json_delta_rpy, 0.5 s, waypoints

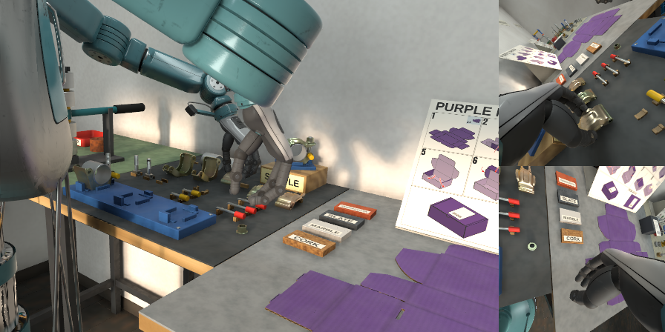R 399 -111 126, -47 2 -88, 82 -35 -45, 17, tips 15 31 124, 21 63 125, 4 63 125. L 548 255 52, -1 2 -100, -50 87 3, 40, tips 15 -18 124, 24 -73 126, 6 -73 125. Base. Camera 126 -684 335, 42 87 -25, 91 -42 6

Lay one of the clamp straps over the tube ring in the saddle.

{"right": {"position": {"x": -0.3, "y": -0.1, "z": 0.0}, "thumb": {"thumb_x": -0.1, "thumb_y": -0.9, "thumb_z": 0.0}, "index": {"index_x": 0.5, "index_y": 0.2, "index_z": -0.4}, "middle": {"middle_x": 0.0, "middle_y": -0.1, "middle_z": 0.0}}, "left": {"position": {"x": -62.2, "y": -52.1, "z": 82.9}, "rotation": {"roll": -0.1, "pitch": 0.1, "yaw": 0.0}, "grip": 0.27, "thumb": {"thumb_x": 1.0, "thumb_y": -16.9, "thumb_z": -3.0}, "index": {"index_x": -0.8, "index_y": 9.8, "index_z": -1.9}, "middle": {"middle_x": -0.7, "middle_y": 8.7, "middle_z": -2.0}}, "base": {"forward": -0.1, "left": 0.1, "turn_left": 0.0}}
